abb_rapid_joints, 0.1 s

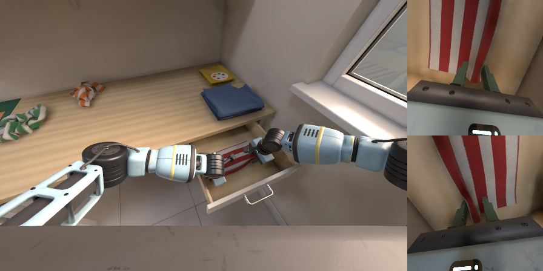R joints 99 42 -109 88 69 -50 -56, 538 -254 683, 19 8 -98, 91 37 20, 34. L joints 89 6 -102 87 47 -68 23, 445 -60 681, 25 -12 -96, -91 -36 -19, 33. Torso joints 406. Base. Head 0 52. Camera 189 0 1305, 62 0 -78, 0 -100 0
T_ROB_R: MoveAbsJ [99.0,42.4,-108.7,87.6,69.0,-49.6,-56.4], vmax, fine, tool0;
T_ROB_R: g_MoveTo 33.8;
T_ROB_L: MoveAbsJ [88.6,5.8,-102.2,86.5,46.8,-67.8,23.0], vmax, fine, tool0;
T_ROB_L: g_MoveTo 33.4;
Set_torso [406.3];
Set_base [0.0,0.0,0.0];
Set_head [0.0,51.5];

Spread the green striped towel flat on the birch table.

T_ROB_R: MoveAbsJ [99.2,42.8,-108.8,88.0,70.9,-51.2,-57.6], vmax, fine, tool0;
T_ROB_R: g_MoveTo 43.9;
T_ROB_L: MoveAbsJ [88.1,5.9,-101.5,86.8,48.4,-67.5,22.4], vmax, fine, tool0;
T_ROB_L: g_MoveTo 43.6;
Set_base [0.0,0.1,0.0];
